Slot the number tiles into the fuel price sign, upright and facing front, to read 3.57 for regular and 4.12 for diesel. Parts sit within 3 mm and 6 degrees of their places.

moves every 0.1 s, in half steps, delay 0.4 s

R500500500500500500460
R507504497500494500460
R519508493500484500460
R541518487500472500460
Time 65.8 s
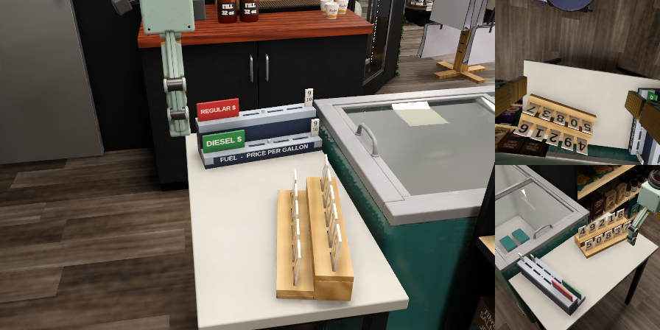C531 R466589444500600500484500599176e387423411

R559528480500462500460
R575536474500454500460
R582538471500448500460
R587540469499444497460
R590542469500444496460
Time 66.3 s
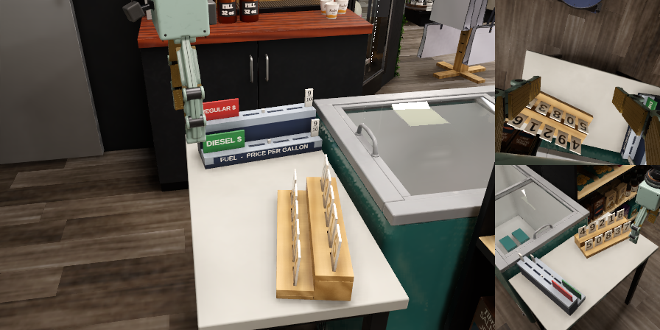C531 R474593441500600500464500593123e395427411

R587542469500444496460
R587542469499444494463
R586544471499442494500
R584550470499444494500
R572558474500448496500
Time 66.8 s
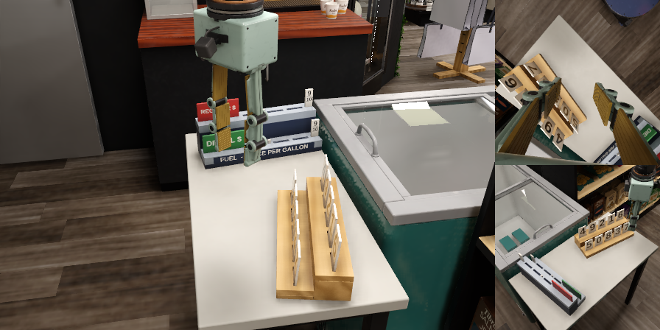C531 R497604433498600501422498563051e416439409

R557564481500456496500
R536556487499466494500
R515542495499478494500
R503524499499488494500
hold
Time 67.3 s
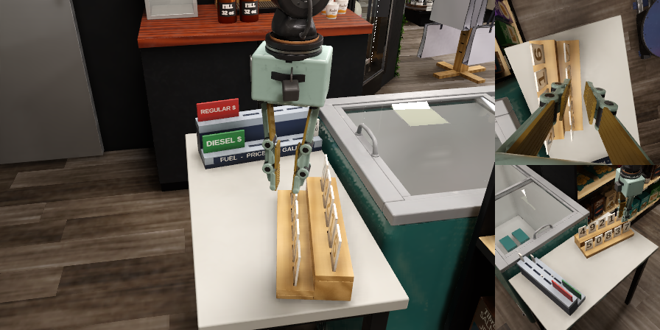C531 R518618426497600501401497517028e435454407

hold
hold
R500502500
R500512500
R500524500
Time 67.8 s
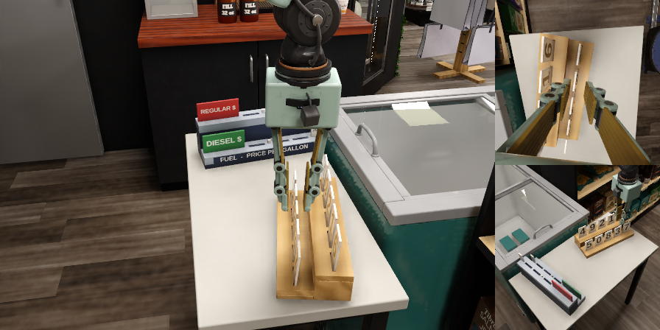C531 R520625425500600500400500506028e438458408

R502540501
R502552501
R502554501
R502550501
R502536501
